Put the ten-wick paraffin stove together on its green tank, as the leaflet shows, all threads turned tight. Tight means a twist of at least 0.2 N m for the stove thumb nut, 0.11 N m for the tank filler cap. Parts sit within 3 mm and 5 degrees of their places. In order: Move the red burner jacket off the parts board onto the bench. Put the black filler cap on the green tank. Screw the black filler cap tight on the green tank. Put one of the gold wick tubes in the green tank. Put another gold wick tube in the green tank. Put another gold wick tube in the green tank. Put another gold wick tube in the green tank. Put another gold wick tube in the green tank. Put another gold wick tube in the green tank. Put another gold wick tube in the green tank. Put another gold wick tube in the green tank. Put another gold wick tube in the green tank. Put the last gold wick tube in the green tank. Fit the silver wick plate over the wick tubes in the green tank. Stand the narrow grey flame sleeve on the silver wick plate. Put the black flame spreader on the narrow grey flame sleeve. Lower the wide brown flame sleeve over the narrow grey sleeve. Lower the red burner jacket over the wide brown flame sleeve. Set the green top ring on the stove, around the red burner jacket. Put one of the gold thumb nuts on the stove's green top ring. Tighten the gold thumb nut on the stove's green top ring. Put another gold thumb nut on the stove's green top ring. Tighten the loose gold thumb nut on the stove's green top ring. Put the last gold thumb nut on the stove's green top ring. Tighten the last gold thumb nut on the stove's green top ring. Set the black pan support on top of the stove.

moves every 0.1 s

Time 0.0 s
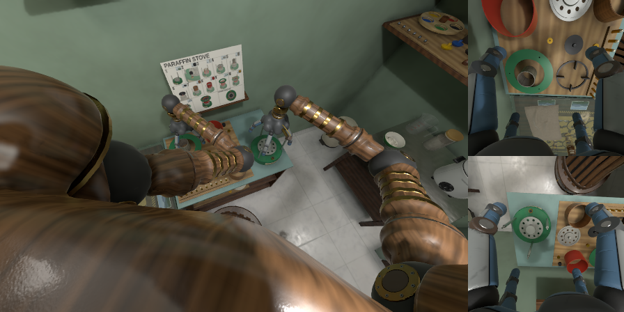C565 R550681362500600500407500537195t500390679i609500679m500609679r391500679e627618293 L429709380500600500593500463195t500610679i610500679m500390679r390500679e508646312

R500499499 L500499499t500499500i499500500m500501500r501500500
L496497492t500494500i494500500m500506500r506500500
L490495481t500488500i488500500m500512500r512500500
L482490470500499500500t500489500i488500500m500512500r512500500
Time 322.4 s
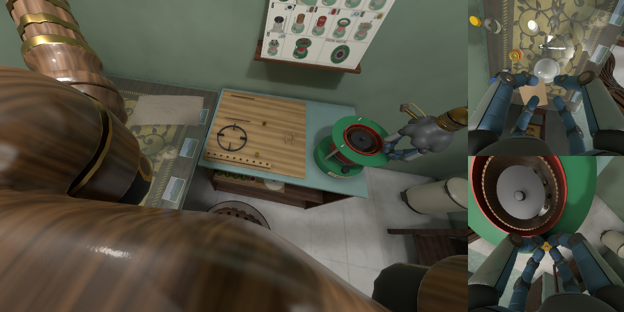C565 R662642320500600499593499462017t500482677i520499678m504518678r483501678e673547219 L328587292499600500569500572050t500535679i535500678m500466679r465500679e404523362

Rt501522486i465508476m495467478r531493479
Rt500515490i473499481m496473481r528501480
Rt500516490i472499480m496472480r529502479
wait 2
Rt500515490i472499481m496473481
Rt500510494i480499487m496481487r521502486
Rt500498500i495499497m496497497r505502496
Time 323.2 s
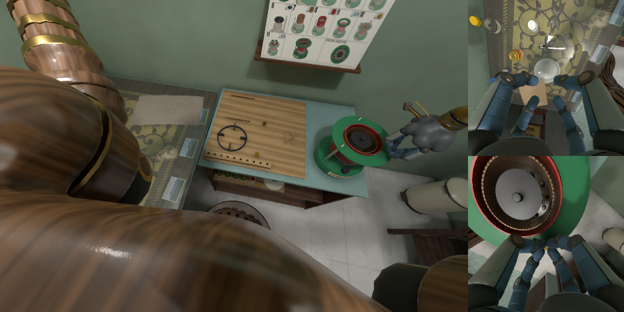C565 R662641320500600500592500461007t500487675i515501676m504514676r485498676e673547219 L328587292499600500569500572050t500535679i535500678m500466679r465500679e404523362

Rt500490504i507499503m496508503r493502502
Rt500489504i509499503m496511503r490502502
Rt500487505i511498504m496512504r489502503
R498502498t500486506i509499503r491502503
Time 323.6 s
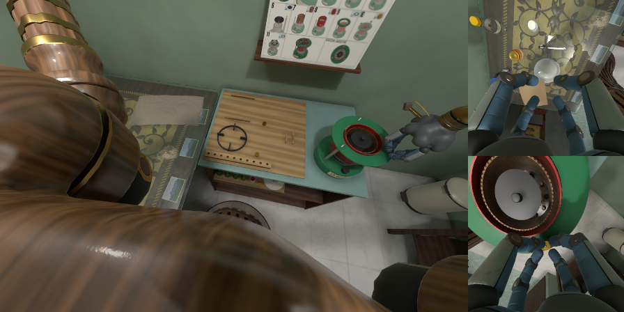C565 R662641320500600500592500460019t500484674i522500678m500523678r477500678e673547219 L328587292499600500569500572050t500535679i535500678m500466679r465500679e404523362

R495493499499498500500t500485507i502500501m500501501r498501501e499492504
R492483501500495500500t500494503r501500500e498487505
R483481504500489500500t500503500
R474487505500483500500t500505499r502499500
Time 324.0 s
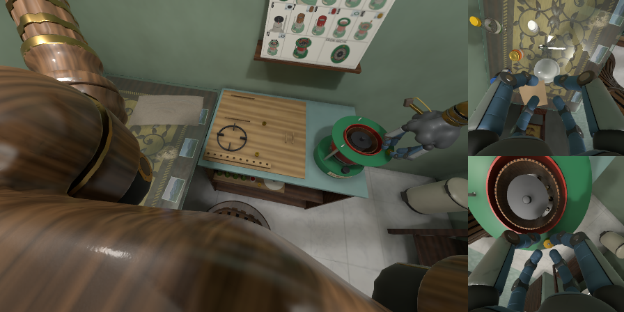C565 R659636320500600500594500465034t500471681i525500679m500525679r475501679e672543220 L328586292499600500569501572050t500535679i535500678m500466679r465500679e403523362

R470493506500481500500t500504498
R469496506500481500500i499500500e500498514
R468497505500481500500e499498517
R467498504500481500500e499500517
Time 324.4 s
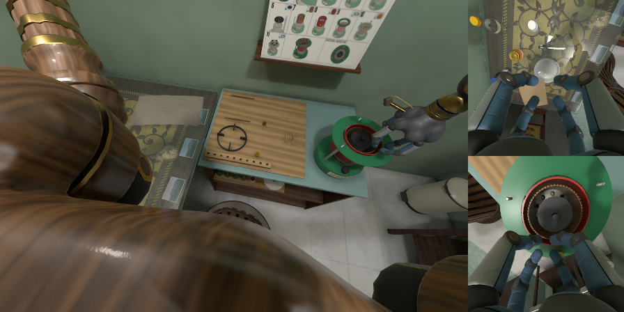C565 R644634324501600500600499497028t500476679i524500679m500524679r476500679e672542225 L328587292499600500569500572050t500535679i535500678m500466679r465500679e404523362

R467499504500481501500e499502518
R467499504500481501500e499502519
R466500504500481500500e499502520
R467500504500481500500e498503522
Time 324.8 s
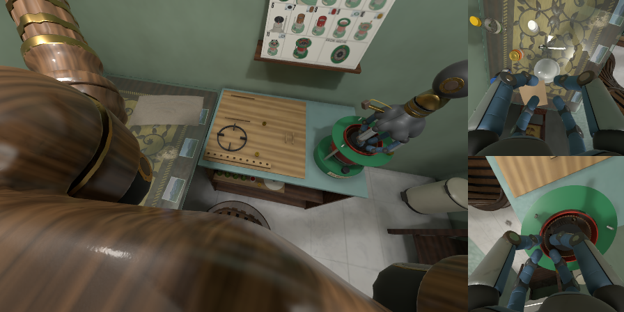C565 R632633326501600500597499523028t500476679i524500679m500524679r476500679e671542233 L328587292499600500569500572050t500535679i535500678m500466679r465500679e404523362

R466501504500481501500e498505522
R464503504500481501500e497506525
R463506505500481500500e496505528
R463507505500481500500e495506530
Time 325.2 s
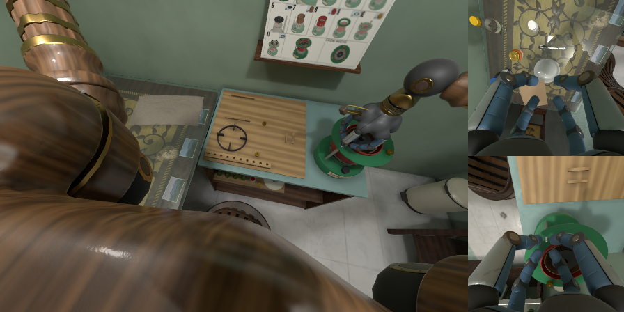C565 R616635328501600500586499550028t500476679i524500679m500524679r476500679e670543244 L328587292499600500569500572050t500535679i535500678m500466679r465500679e404523362

R462508505500481501500e493507532
R460510506500481501500e492509534
R459512506500481501500e490510536
R458513506500481500500
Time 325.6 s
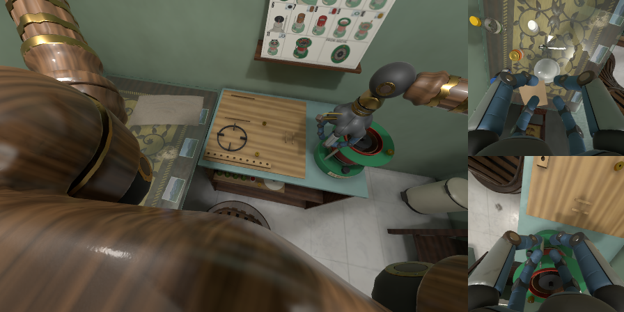C565 R599639331501600500568500573028t500476679i524500679m500524679r476500679e666546258 L328587292499600500569500572050t500535679i535500678m500466679r465500679e404523361

R457515506501481500500
R457517506501481501500
R458518506500481501500e481515540
R459519506500481500500e478513541
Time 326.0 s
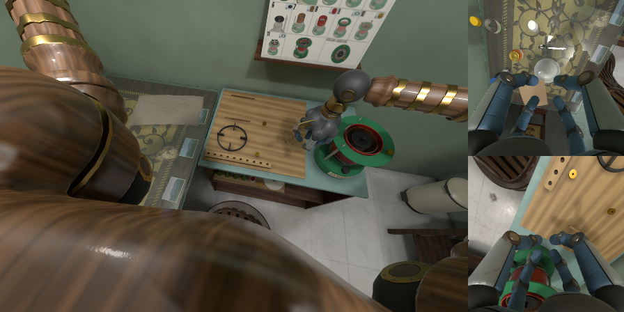C565 R577647335501600500540500592028t500476679i524500679m500524679r476500679e659553276 L328587292499600500569500572050t500535679i535500678m500466679r465500679e404523361

R461520506501481500500e477515538
R464521505501481501500e479516532
R467522505500481501500e480515529
R469523504500481501500
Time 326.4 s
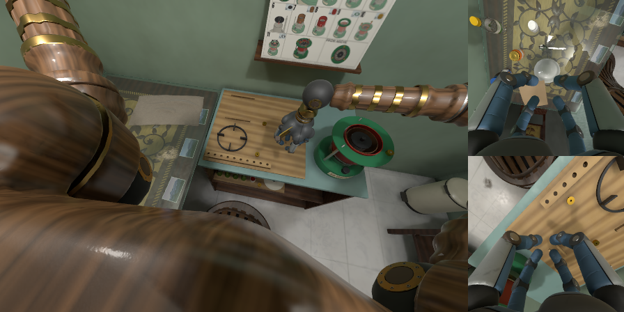C565 R561657338501600500512500599028t500476679i524500679m500524679r476500679e650559291 L328587292499600500569500572050t500535679i535500678m500466679r465500679e404523361

R471523504501481501500
R473524503501481500500
R476526503501481500500
R478526503501481500500e480514519
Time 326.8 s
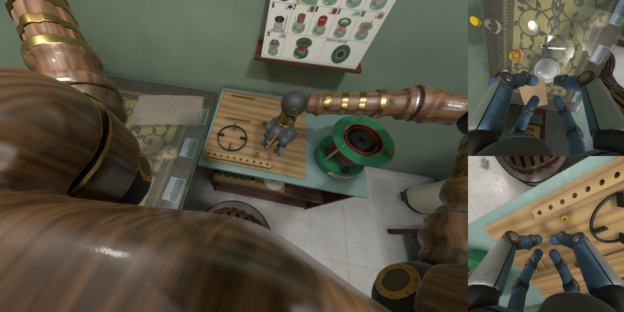C565 R549668340501600500482500598028t500476679i524500679m500524679r476500679e640567302 L328587292499600500569500572050t500535679i535500678m500466679r465500679e404522361

R480526503500481501500e480514517
R480527502500481501500e480514516
R480527502501482501500
R481526503501482500500
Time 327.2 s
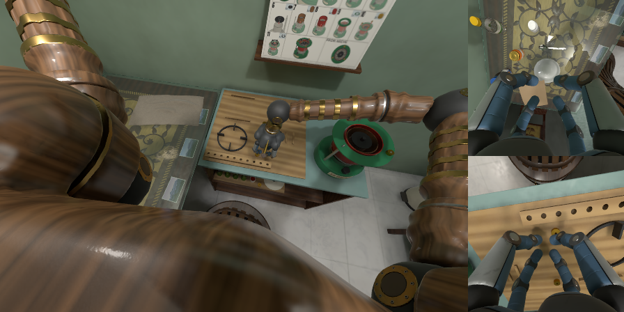C565 R541679342500600500458500591028t500476679i524500679m500524679r476500679e631573309 L328587292499600500569500572050t500535679i535500678m500466679r465500679e404523361

R485521502501486500500
R490515501501490500500
R496507499
hold
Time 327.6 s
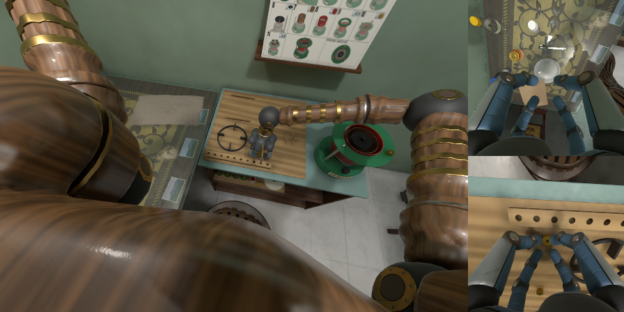C565 R535688343500600500441500581028t500476679i524500679m500524679r476500679e626577312 L328587292499600500569500572050t500535679i535500678m500466679r465500679e404522361

R501499498500500501500
hold
hold
hold
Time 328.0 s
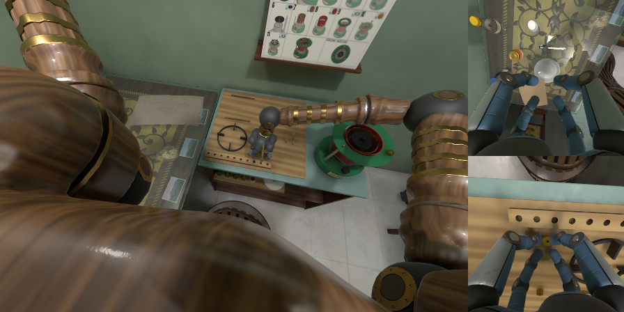C565 R535688343500600500441500581028t500476679i524500679m500524679r476500679e627577312 L328587292499600500569500572050t500535679i535500678m500466679r465500679e404522361

R498505499t500497501i503500500m500503500r497500500
R496510499500500499500
R497512499t500498500
R499511499e494505503
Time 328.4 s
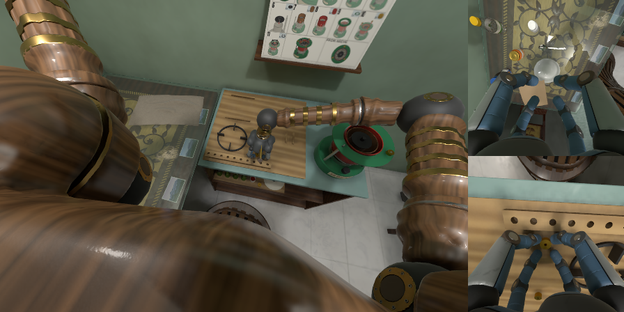C565 R534691343501600500441500581034t500473679i526500679m500527679r474500679e624580313 L328587292499600500569500572050t500535679i535500678m500466679r465500679e404522361

R501506499
R501501499
hold
Ri501500500
Rt500503500i497500500m500497500r503500500
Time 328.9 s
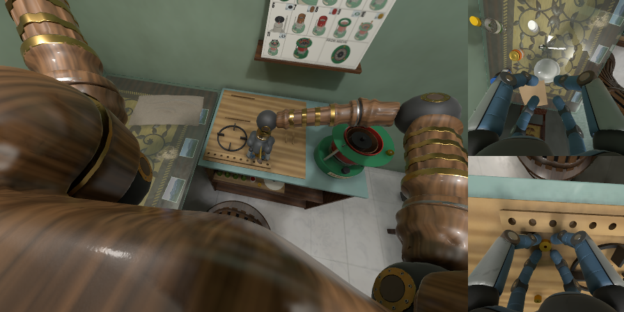C565 R534693343500600500441500581033t500473679i526500679m500526679r474500679e624580313 L328587292499600500569500572050t500535679i535500678m500466679r465500679e404522361

Rt500505500i495500500m500495500r505500500
Rt500505500i495500500m500495500r505500500
Rt500505500i494500500m500494500r506500500
Rt500505500i494500500m500494500r506500500
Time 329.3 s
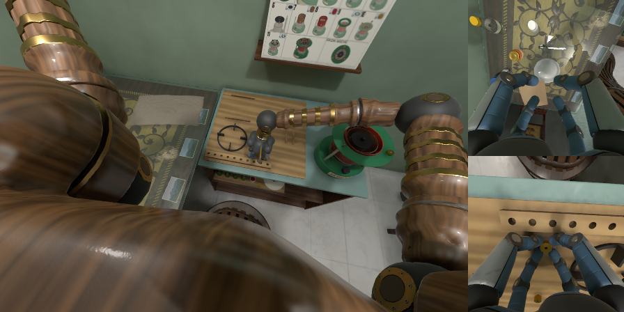C565 R533693343500600500441500581023t500479679i521500679m500521679r479500680e624580313 L328587292499600500569500572050t500535679i535500678m500466679r465500679e404522361

Rt500501500i499500500m500497500r506500500
Rt500504497i494500496m500494496r506500496
Rt500510494i485500491m500486491r514500491
Rt500515492i477500487m500479487r521500487
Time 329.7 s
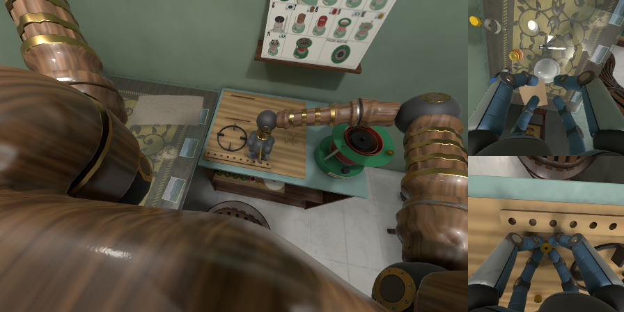C565 R534693343500600500441500581020t500480679i520500679m500520679r481500679e624580313 L328587292499600500569500572050t500535679i535500678m500466679r465500679e404522361

Rt500515492i478500487m500478487r521500487
R501498499500499500500m500479488
R505491499500497500500m501479488
R510483500500493500500
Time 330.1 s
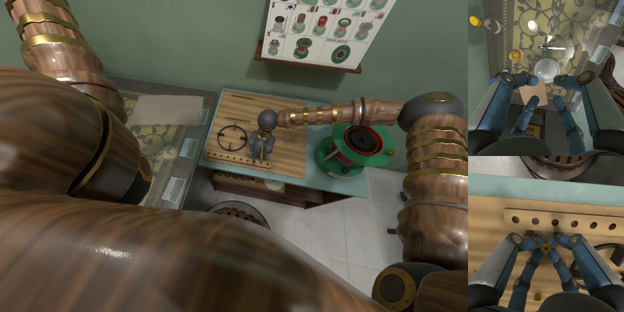C565 R535691343501600500438500579019t500481678i520500678m500519678r481500678e625579313 L328587292499600500569500572050t500535679i535500678m500466679r465500679e404522361

R518479502500488500500
R524480504500484500500
R527481504500482500500e517476490
R527481503500481500500e517475489
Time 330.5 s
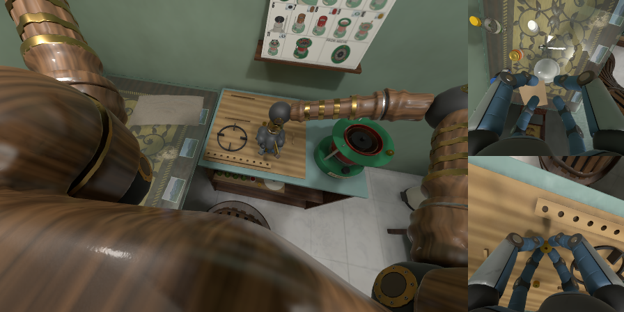C565 R545682345501600501421500561019t500481678i520500678m500519678r481500678e632570309 L328587292499600500569500572050t500535679i535500678m500466679r465500679e404522361

R527481503500481500500e516479488
R527482504500482500500e516480487
R527482504500482500500e514480487
R528481503500482500500e514480486
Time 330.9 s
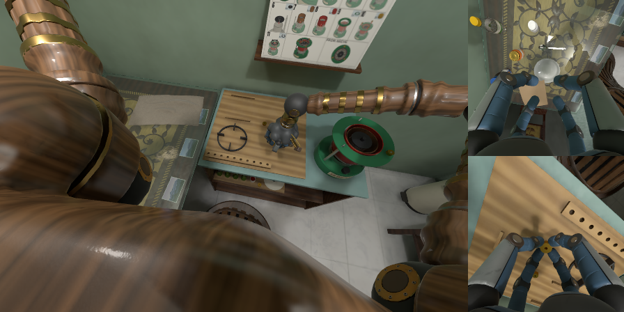C565 R555675346500600501408500539019t500481678i520500678m500519678r481500678e639560303 L328586292499600500569500572050t500535679i535500678m500466679r465500679e404522361

R528482503500482500500e514482485
R527481503500482500500
R527482503499481500500
R527481504500481500500
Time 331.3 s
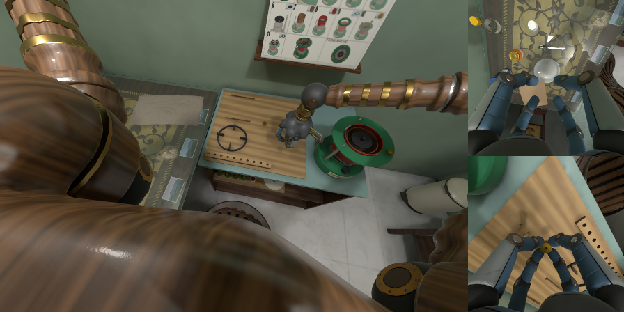C565 R569666349500600500400500508019t500481678i520500678m500519678r481500678e646552295 L328587292499600500569500572050t500535679i535500678m500466679r465500679e404522361

R527481505500482500500
R527481506500482499500i479498488r521501488e508483487
R527480507500482499500
R527478508500482500500
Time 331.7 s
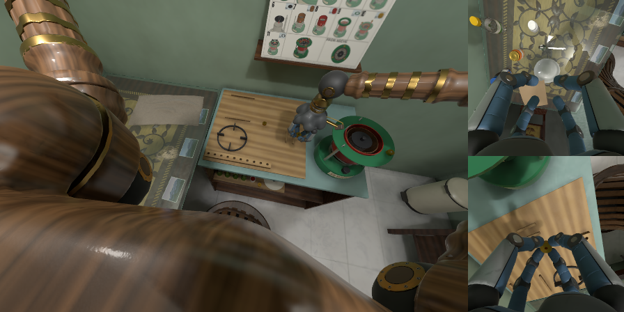C565 R581657352500600501402500480019t500481678i520500678m500519678r481500678e651545288 L328586292499600500569500572050t500535679i535500678m500466679r465500679e404522361

R528478506500482500500
R529479504500481500500
R529479503500481500500e508490485
R528479503500482500500e507488485
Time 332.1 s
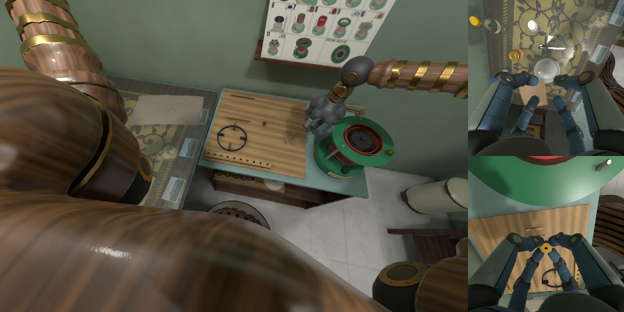C565 R593648354499600500412500453019t500481678i520500678m500519678r481500678e655541280 L328587292499600500569500572050t500535679i535500678m500466679r465500679e404523361

R528479503500482500500
R528480502500482500500
R529480503500482500500
R529482502500481499500e505495488
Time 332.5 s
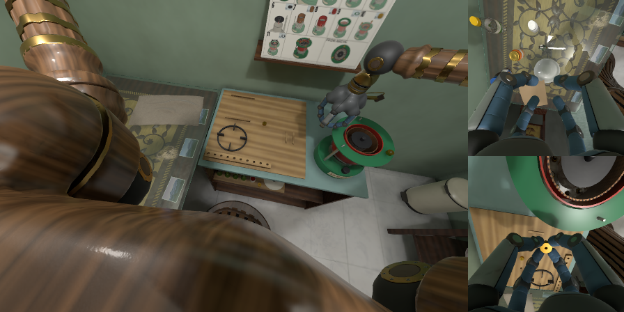C565 R605639356499600500428500430019t500481678i520500678m500519678r481500678e659537272 L328587292499600500569500572050t500535679i535500678m500466679r465500679e404523361

R529484503500481499500e504495490
R530486503500482500500e505500490
R531488504500482500500e505502491
R531491504500482500500e504504493
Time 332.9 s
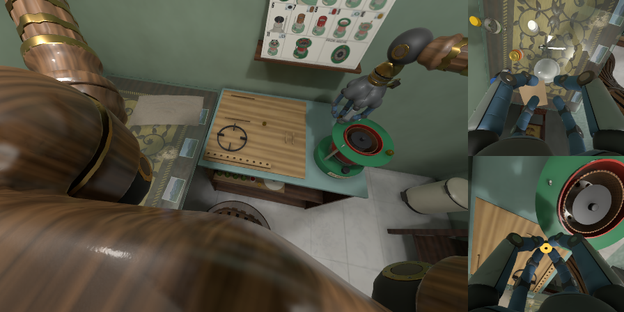C565 R618634358499600500451500413019t500481678i520500678m500519678r481500678e661536267 L328587292499600500569500572050t500535679i535500678m500466679r465500679e404523361

R531493504500482500500e504505494
R533495505500482500500e504506494
R534497505501481499500e504508495
R533499505501481499500i479500487r520500488e503508497
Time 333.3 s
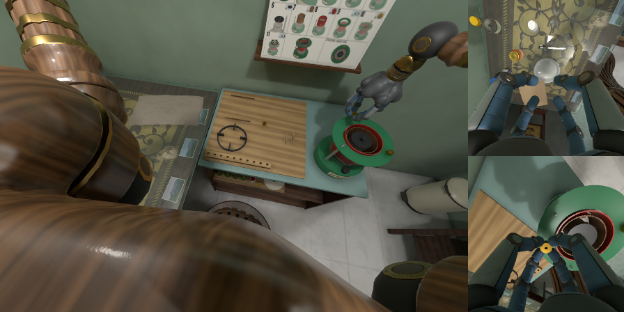C565 R633632361499600500478500402019t500481678i520500678m500519678r481500678e663539263 L328587292499600500569500572050t500535679i535500678m500466679r465500679e403523361

R533499505500482500500e502508499
R532499505500483500500e502509500
R525501503501486499500
R517502502501491499500
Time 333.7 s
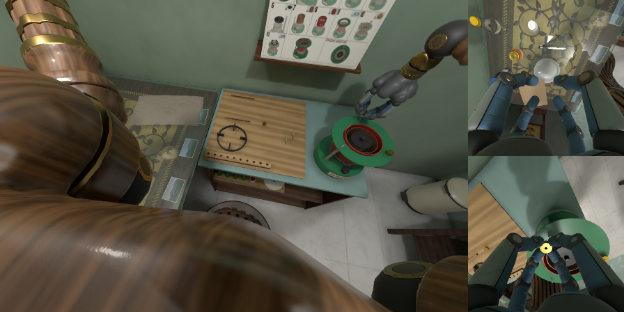C565 R645633363499600500501500400019t500481678i520500678m500519678r481500678e664542262 L327587292499600500569500572050t500535679i535500678m500466679r465500679e403523361

R508502500500496500500
R502500499500499500500
hold
hold
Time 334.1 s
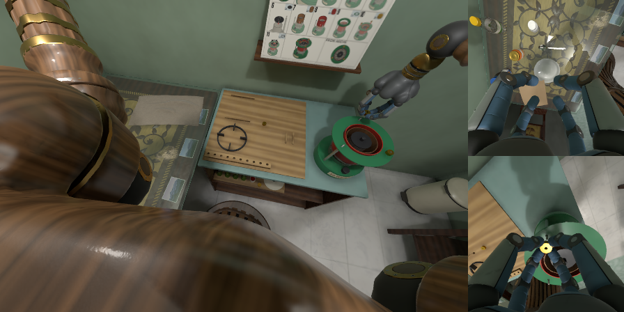C565 R646633363499600500503500400019t500481678i520500678m500519678r481500678e664543262 L328587292499600500569500572050t500535679i535500678m500466679r465500679e403523361

hold
R501506499
R502512498
R502512498
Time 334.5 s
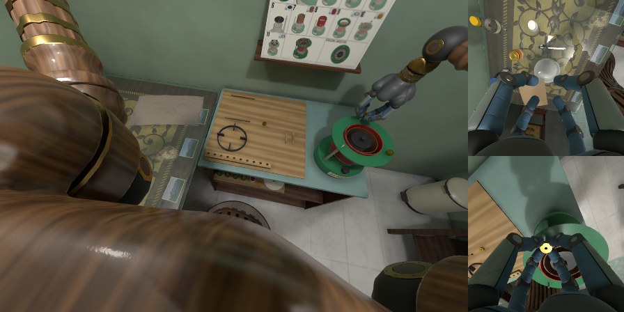C565 R646637363499600499503500400019t500481678i520500678m500519678r481500678e665545262 L328587292499600500569500572050t500535679i535500678m500466679r465500679e403523361

R501508499
R500506499
R500505498e499502503
Re499500502
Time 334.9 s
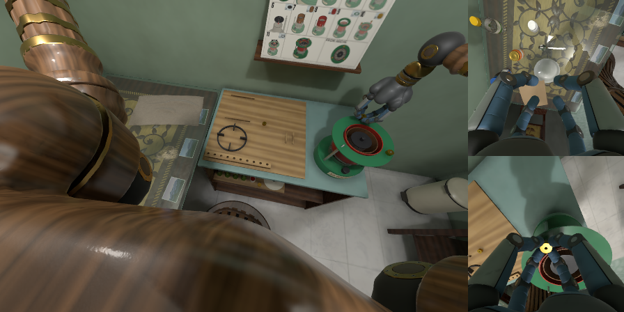C565 R646639363499600500503500400019t500481678i520500678m500519678r481500678e665546262 L328587292499600500569500572050t500535679i535500678m500466679r465500679e403523361

hold
hold
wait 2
R500504499
R500508499500503500500
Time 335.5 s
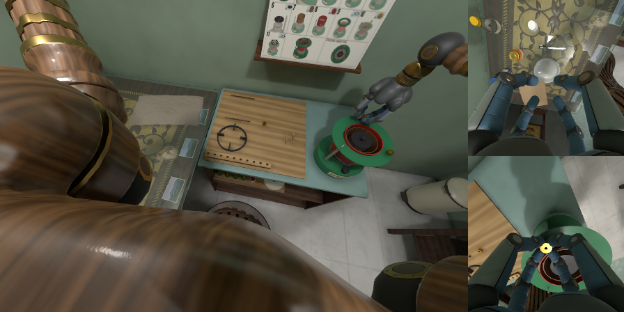C565 R646640363499600500503500400019t500481678i520500678m500519678r481500678e665547262 L328587292499600500569500572050t500535679i535500678m500466679r465500679e403523361

R500507499500520500500e498502506
R500502499500538500500e496489506
R500499499500545499500e495485506
R500499499500547499500e496491506
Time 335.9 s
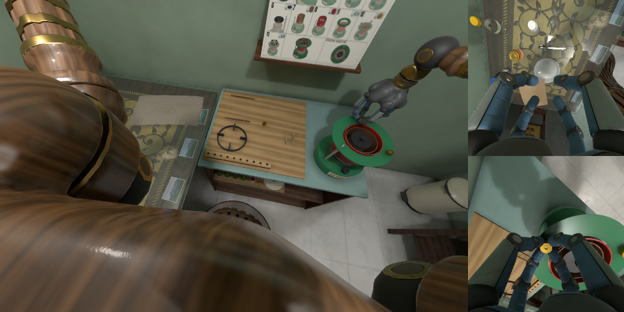C565 R646642363499600500465500406019t500481678i520500678m500519678r481500678e664543264 L327587292499600500569500572050t500535679i535500678m500466679r465500679e403523361

R500499499500547500500t500515491i479499488m501480488r520499488e497494504
R500499499500547500500e496493506
R500499498499547500500e496493506
R500499498499547500500e496493506
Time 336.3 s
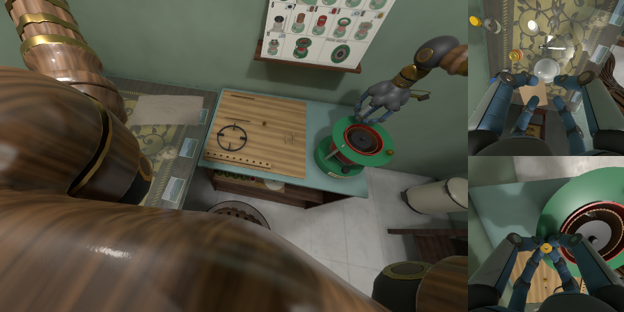C565 R646642363500600500412500453019t500481678i520499678m501519678r481500678e662539265 L327586292499600500569500572050t500535679i535500678m500466679r465500679e403522361

R500499498500546500500e496493506
R500499498500546500500
R500499498500547500500e496493505
R500499498499548500500e494490507
